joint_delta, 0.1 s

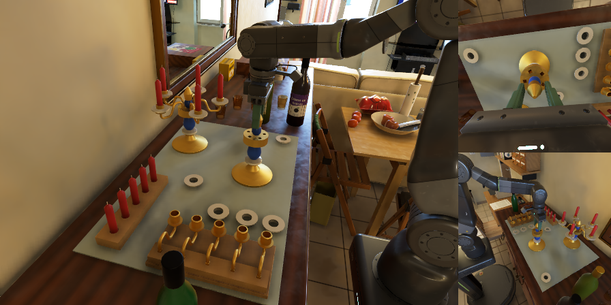R joints 19 25 75 0 80 163, 495 -219 199, 0 0 -100, 4 100 0, 41. Torso joints 513. Base. Camera 408 521 563, 18 -82 -54, -97 -25 4

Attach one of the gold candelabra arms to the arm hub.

R501499496500505501500 B500500500
